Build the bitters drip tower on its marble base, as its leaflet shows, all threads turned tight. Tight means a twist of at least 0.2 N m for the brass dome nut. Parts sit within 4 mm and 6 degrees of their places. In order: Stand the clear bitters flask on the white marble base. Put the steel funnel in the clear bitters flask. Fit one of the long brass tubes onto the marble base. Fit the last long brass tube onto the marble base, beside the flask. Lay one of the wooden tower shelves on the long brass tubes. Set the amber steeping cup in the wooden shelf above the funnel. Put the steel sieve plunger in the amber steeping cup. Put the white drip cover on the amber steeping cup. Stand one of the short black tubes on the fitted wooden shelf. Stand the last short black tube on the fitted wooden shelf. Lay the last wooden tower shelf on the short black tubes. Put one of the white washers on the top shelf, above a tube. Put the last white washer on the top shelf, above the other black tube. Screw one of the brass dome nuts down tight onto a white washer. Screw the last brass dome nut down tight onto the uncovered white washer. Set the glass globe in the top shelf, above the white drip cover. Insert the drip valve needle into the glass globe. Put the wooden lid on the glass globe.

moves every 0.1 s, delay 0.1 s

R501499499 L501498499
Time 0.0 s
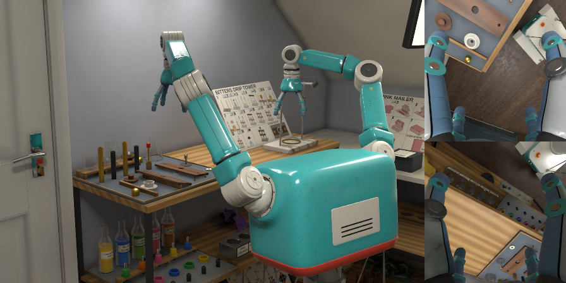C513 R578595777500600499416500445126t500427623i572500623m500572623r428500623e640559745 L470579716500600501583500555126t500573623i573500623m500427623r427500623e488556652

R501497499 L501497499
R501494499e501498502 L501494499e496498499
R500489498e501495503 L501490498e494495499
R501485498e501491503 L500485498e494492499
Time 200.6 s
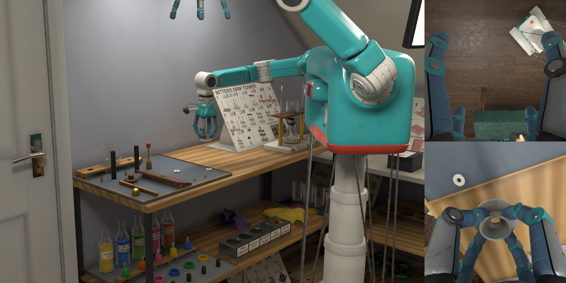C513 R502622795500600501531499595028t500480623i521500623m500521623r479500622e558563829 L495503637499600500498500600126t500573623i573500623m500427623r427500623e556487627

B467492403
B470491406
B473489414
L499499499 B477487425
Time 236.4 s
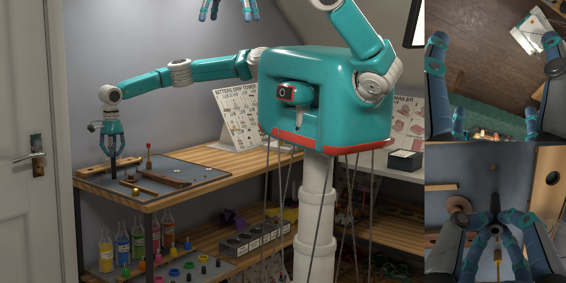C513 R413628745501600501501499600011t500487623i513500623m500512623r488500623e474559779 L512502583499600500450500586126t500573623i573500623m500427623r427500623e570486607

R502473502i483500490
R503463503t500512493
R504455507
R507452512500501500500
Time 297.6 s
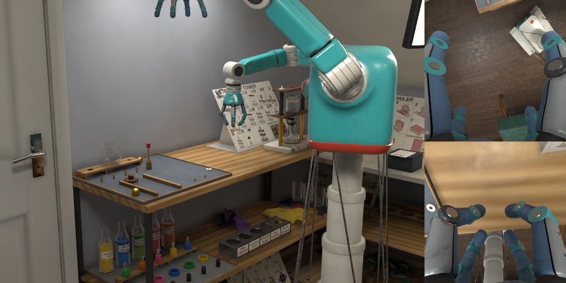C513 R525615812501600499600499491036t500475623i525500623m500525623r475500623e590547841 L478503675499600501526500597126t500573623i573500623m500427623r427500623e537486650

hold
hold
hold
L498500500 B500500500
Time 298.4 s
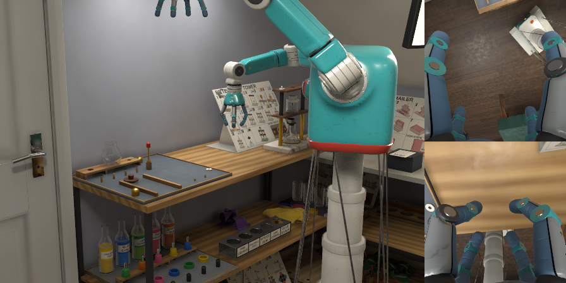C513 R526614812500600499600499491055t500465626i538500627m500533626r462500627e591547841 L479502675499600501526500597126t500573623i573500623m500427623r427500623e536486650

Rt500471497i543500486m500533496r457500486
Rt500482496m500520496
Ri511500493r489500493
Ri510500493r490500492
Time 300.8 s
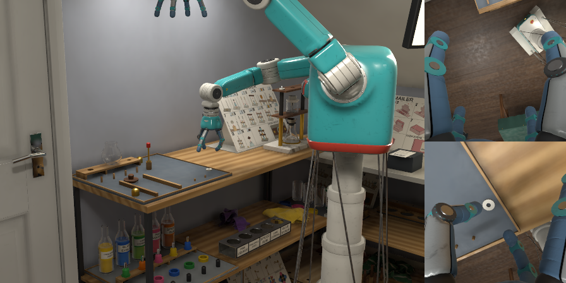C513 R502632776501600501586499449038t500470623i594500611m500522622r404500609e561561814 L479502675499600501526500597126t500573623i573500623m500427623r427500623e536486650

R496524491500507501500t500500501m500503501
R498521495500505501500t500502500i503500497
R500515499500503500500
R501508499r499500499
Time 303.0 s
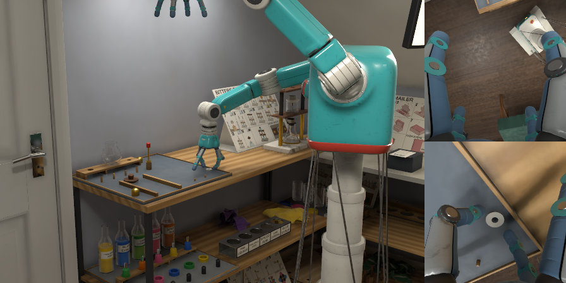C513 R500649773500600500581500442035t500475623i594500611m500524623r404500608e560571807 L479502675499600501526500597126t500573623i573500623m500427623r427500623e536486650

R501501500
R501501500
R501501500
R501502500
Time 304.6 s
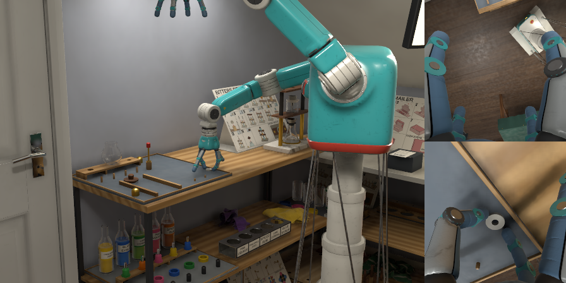C513 R500650773500600500581500442026t500481623i593500611m500521624r404500608e560572806 L479502675499600501526500597126t500573623i573500623m500427623r427500623e536486650

R500500500t500505500m500493499
Rt500505500m500493499
Rt500501499m500498499
Rt500504497i502500498m500493496r502500502
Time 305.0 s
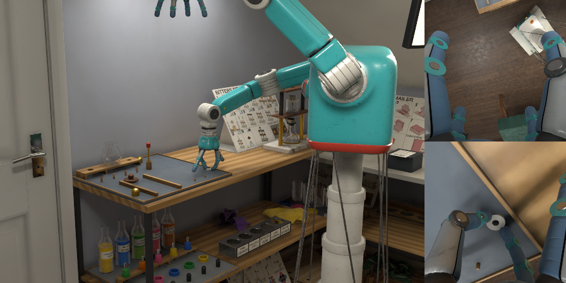C513 R500650773500600500581500442018t500485624i593500611m500517624r404500608e559572806 L479502675499600501526500597126t500573623i573500623m500427623r427500623e536486650

Rt500505497i500500499m500490495r505500504
Ri499500501m500491496
Ri499500501r505500504
R501500500r505500504
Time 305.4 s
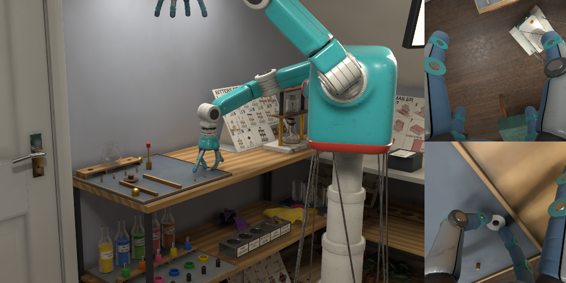C513 R500650773500600500581500442015t500486622i591500613m500515622r408500612e559572806 L479502675499600501526500597126t500573623i573500623m500427623r427500623e536486650

Ri499500500r505500504
Rt500503499i499500501m500493497r505500504
Rt500503498i498500501m500492496
Rt500504498i495500503m500490495r503500502
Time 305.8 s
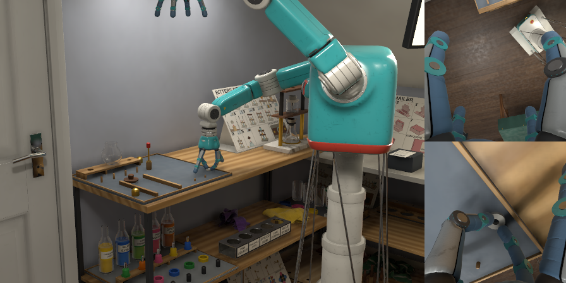C513 R500650773500600500581500442011t500489621i590500614m500513622r413500616e559572806 L479502675499600501526500597126t500573623i573500623m500427623r427500623e536486650

hold
Rt500505498i494500504m500489495
Ri494500503r502500501
Ri494500503r503500502
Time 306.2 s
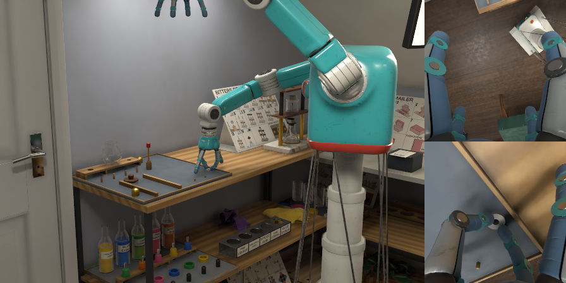C513 R500650773500600500581500442011t500489621i584500618m500513622r416500618e559572806 L479502675499600501526500597126t500573623i573500623m500427623r427500623e536486650

R501497501i495500503r503500502
R501491501500499500500i495500502r503500502
R502483503500498500500i496500502r501500501
R504476505500497500500
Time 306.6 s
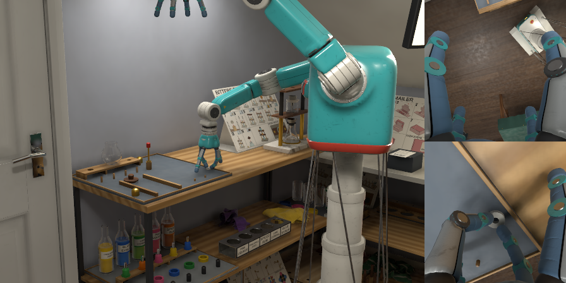C513 R500648773500600500582500442010t500488622i577500621m500511622r419500620e560571807 L479502675499600501526500597126t500573623i573500623m500427623r427500623e536486650

R506475509499497500500r499500499
R509478514499497500500r497500498
R511481520500496500500
R514482524500496500500
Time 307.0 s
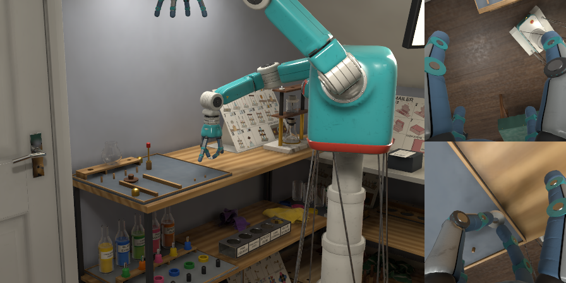C513 R503638778500600500584500446010t500488622i576500622m500511621r419500620e562566813 L479502675499600501526500597126t500573623i573500623m500427623r427500623e536486650

R517483528500496500500
R519484532500495500500
R516487528500495500500
R511491519
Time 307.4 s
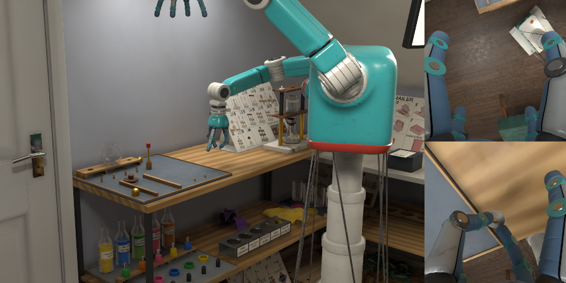C513 R510632791500600500588500452010t500488622i576500622m500511621r417500619e570561825 L479502675499600501526500597126t500573623i573500623m500427623r427500623e536486650

R506495509
R502497502500499499500
hold
R500498500500500500500
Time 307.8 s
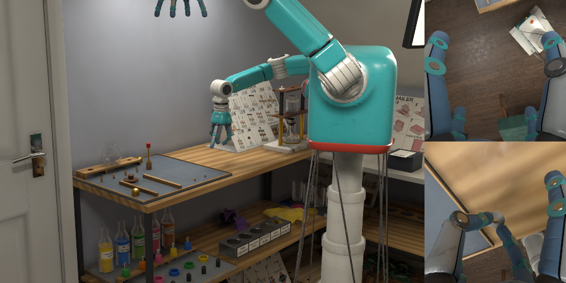C513 R512630794501600500589499454010t500488622i576500622m500511621r417500619e573559828 L479502675499600501526500597126t500573623i573500623m500427623r427500623e536486650

hold
B494500498
B480500493
B466500487
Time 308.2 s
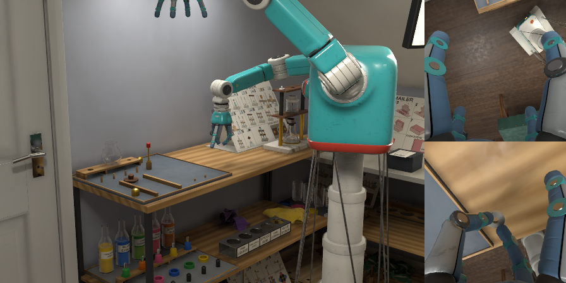C513 R514631794501600500589499454010t500488622i576500622m500511621r417500619e574559828 L479503676500600501526500596126t500573623i573500623m500427623r427500623e537486650

R507496499 B459500484
B461500484
B472499486
hold
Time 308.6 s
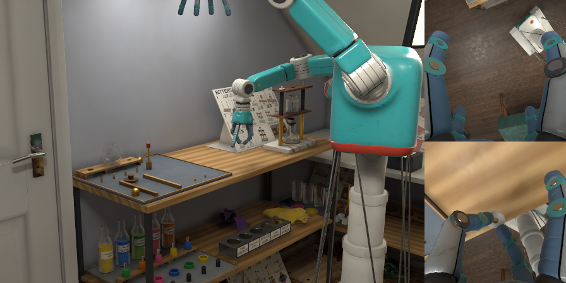C513 R535629792500600500587500451010t500488622i576500622m500511621r417500619e594559825 L498501675498600501530500595126t500573623i573500623m500427623r427500623e551486648

hold
hold
hold
hold
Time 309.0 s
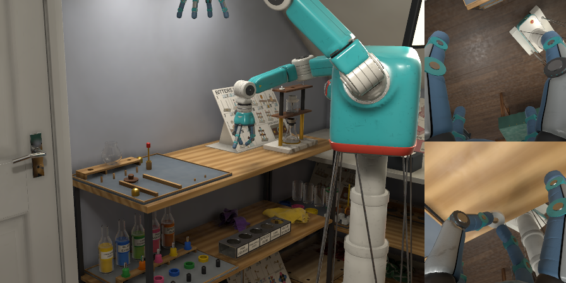C513 R536631794501600500586499449010t500488622i576500622m500511621r417500619e599559825 L495503677500600500531500595126t500573623i573500623m500427623r427500623e553486649

hold
hold
hold
hold
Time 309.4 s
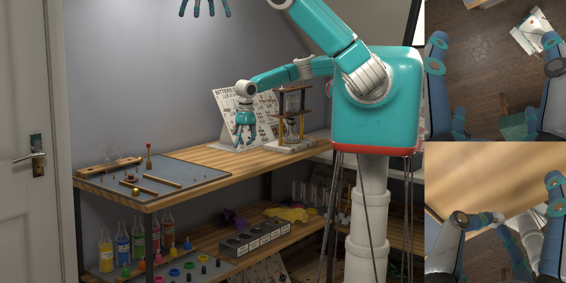C513 R536630794501600500586499449010t500488622i576500622m500511621r417500619e599559825 L496502677499600501531500595126t500573623i573500623m500427623r427500623e553486649

hold
R504493503500499500500 B500500500
R506487508500498500500
R511477515500497500500 L500499500
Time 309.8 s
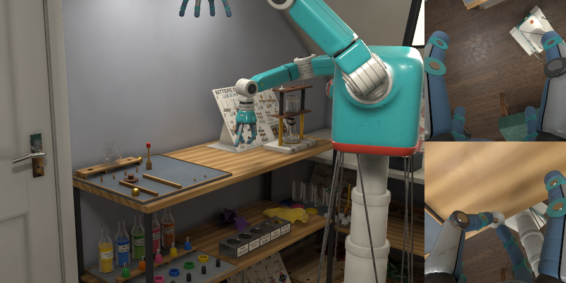C513 R537629795500600500587499450010t500488622i576500622m500511621r417500619e600558825 L497502677499600501531500595126t500573623i573500623m500427623r427500623e553486649

R517467520500496500500
R520460524500495500500
R521457527500494500500
R521456528500493500500
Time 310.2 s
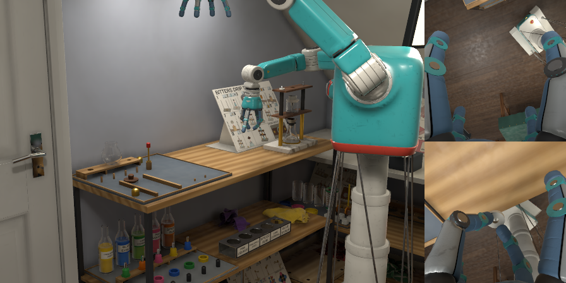C513 R544615804500600500590500456010t500488622i576500622m500511621r417500619e608551831 L497502677499600501531500595126t500573623i573500623m500427623r427500623e553486649

R522456528500493500500
R522455527500494500500
R522456527500494500500
R522456528500494499500
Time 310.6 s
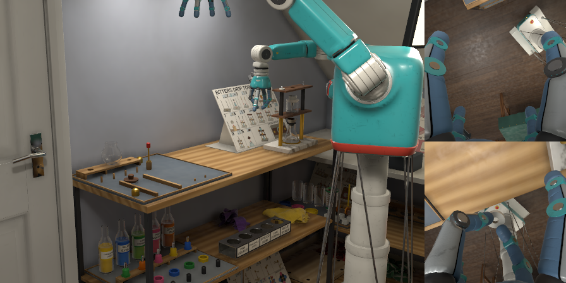C513 R554596816500600500594500465010t500488622i576500622m500511621r417500619e621540837 L497502677499600501531500595126t500573623i573500623m500427623r427500623e553486649

R522456528500494499500
R523458529500494500500
R523459530500494500500
R525462532500494500500
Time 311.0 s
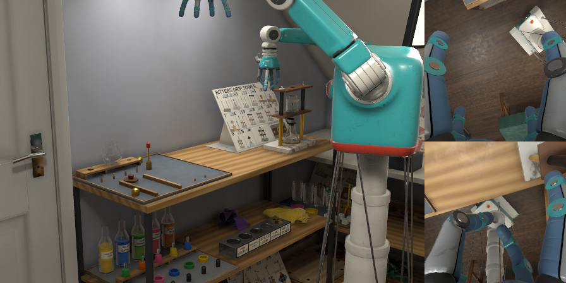C513 R563578828500600500597500474010t500488622i576500622m500511621r417500619e633532839 L497502677499600501531500595126t500573623i573500623m500427623r427500623e553486649

R528466535500494500500
R530472538500494500500
R531478540500494499500
R533485542500493499500
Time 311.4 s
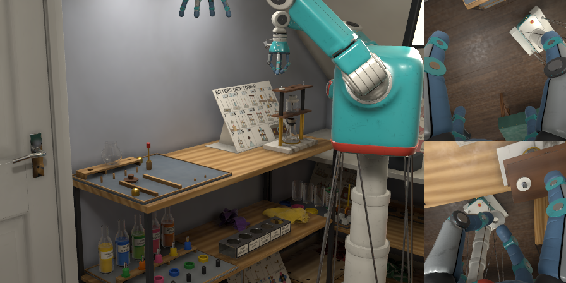C513 R575564844500600499599500483010t500488622i576500622m500511621r417500619e644527839 L497502677499600501531500595126t500573623i573500623m500427623r427500623e553486649

R533491543500493500500
R534497544501494500500
R534502544501494500500
R534504543500494500500
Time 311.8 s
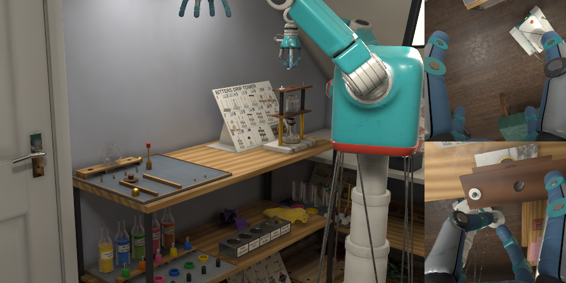C513 R590562862500600499600500492010t500488622i576500622m500511621r417500619e655525838 L497502677499600501531500595126t500573623i573500623m500427623r427500623e553486649

R533506543500494500500
R531511542501494500500
R529516538501494500500
R522522527500495500500
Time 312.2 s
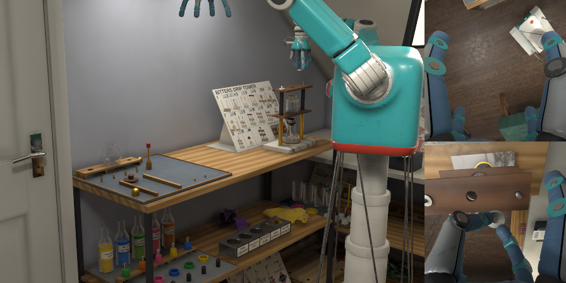C513 R604566881500600499600500501010t500488622i576500622m500511621r417500619e660525838 L497502677499600501531500595126t500573623i573500623m500427623r427500623e553486649

R513526516500496500500
R506522507501497500500
R502513501
R501505499
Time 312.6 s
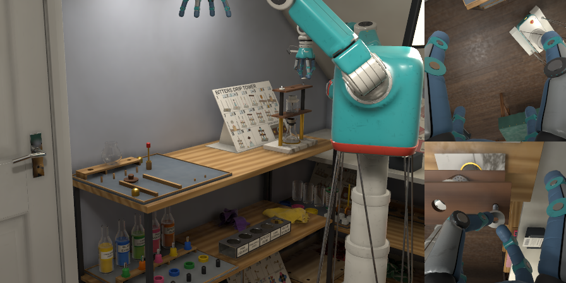C513 R609576887500600499600500507010t500488622i576500622m500511621r417500619e661526838 L497502677499600501531500595126t500573623i573500623m500427623r427500623e553486649

hold
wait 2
R500500500
R500501501499500501500
R500503502
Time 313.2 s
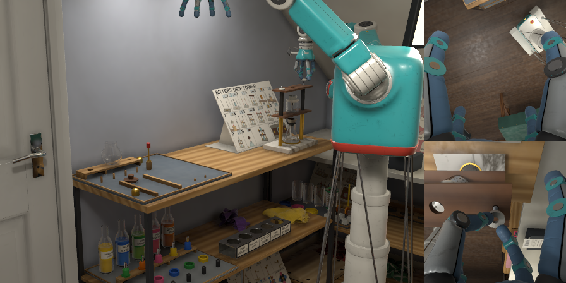C513 R609577887500600500600500507010t500488622i576500622m500511621r417500619e662526838 L497502677499600501531500595126t500573623i573500623m500427623r427500623e553486649

R500504501
R500504499
R501504499
R501504500
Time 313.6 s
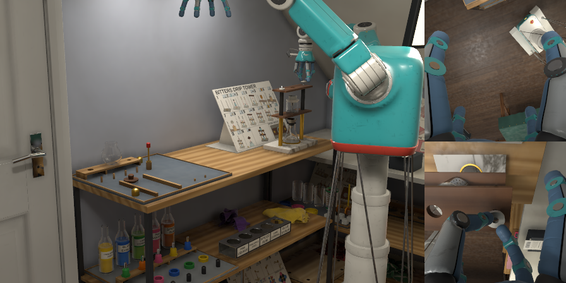C513 R608579887499600499600501507010t500488622i576500622m500511621r417500619e661527838 L497502677499600501531500595126t500573623i573500623m500427623r427500623e553486649

R501505500500500501500
R501505500
R501504500
R501504499
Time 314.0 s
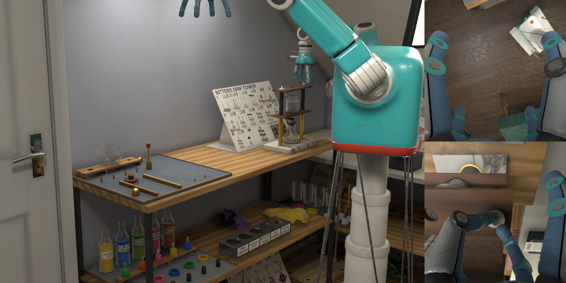C513 R609582887499600499600502507010t500488622i576500622m500511621r417500619e662527838 L497502677499600501531500595126t500573623i573500623m500427623r427500623e553486649

R501504499
R501503500
R501499500
hold
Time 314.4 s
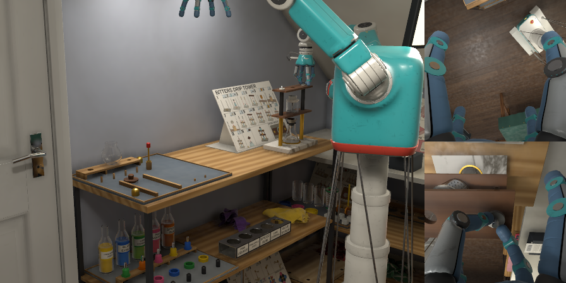C513 R608583887498600499600502507010t500488622i576500622m500511621r417500619e662527838 L497502676499600501531500595126t500573623i573500623m500427623r427500623e553486649

hold
hold
hold
hold
Rt500505497i501500499m500492496r497500498
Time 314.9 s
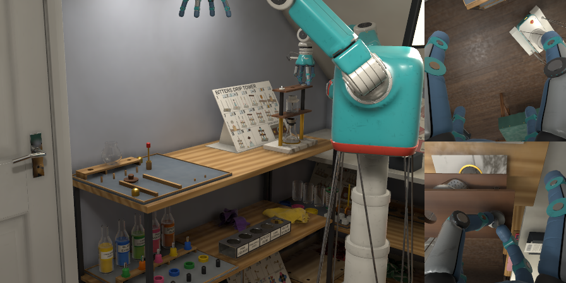C513 R609583887498600499600502507010t500488622i576500622m500511622r417500619e662527838 L497502677499600501531500595126t500573623i573500623m500427623r427500623e553486649

Rt500499499i509500495m500499498r493500495
Rt500493501i512500493m500508501r489500491
Rt500490502i516500490m500511502
Rt500490502i514500491m500511503r492500494
Rt500493501i510500493
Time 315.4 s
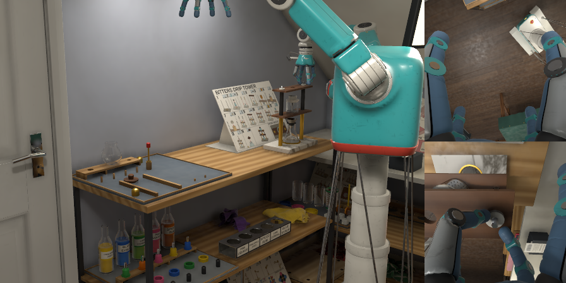C513 R609583887498600499600502507023t500481623i589500614m500518622r410500614e662527838 L497502677499600501531500595126t500573623i573500623m500427623r427500623e553486649

Rt500498500m500503500r495500496
Rm500501500
R501495500t500501500r497500497
R501489499
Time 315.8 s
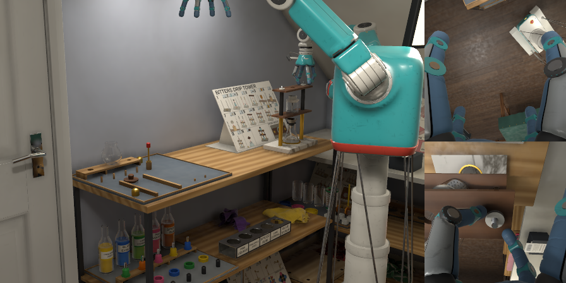C513 R609583887499600499600502507031t500477623i596500609m500522623r406500610e662527838 L497502677499600501531500595126t500573623i573500623m500427623r427500623e553486649

R498480497500498500500t500495500m500506500r498500498
R495469493500497500500r498500498
R488466486500495500500r498500498
R480471475500494500500
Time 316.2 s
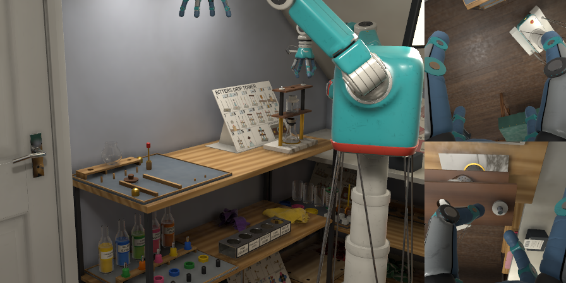C513 R607573885498600498599502510040t500473623i596500609m500526623r406500611e661526838 L497502677499600501531500595126t500573623i573500623m500427623r427500623e553486649

R472478467500494500500
R467485462500493500500r498500498
R465492460500493500500
R466498459500493500500
